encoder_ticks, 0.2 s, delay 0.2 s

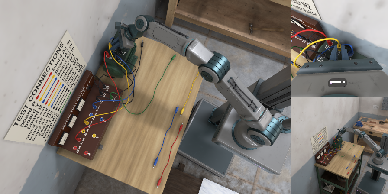R joints 100 57 0 45 42 52 -69, 39 -803 184, 45 -56 -70, -77 -64 2, 11. Torso joints 497. Base. Camera 440 -411 1171, -25 -12 -96, -49 87 2
3188,2701,2052,2563,2531,2641,1258,11,497,0,0,2048

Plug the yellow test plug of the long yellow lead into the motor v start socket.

3186,2716,2051,2561,2527,2641,1259,6,496,0,0,2048
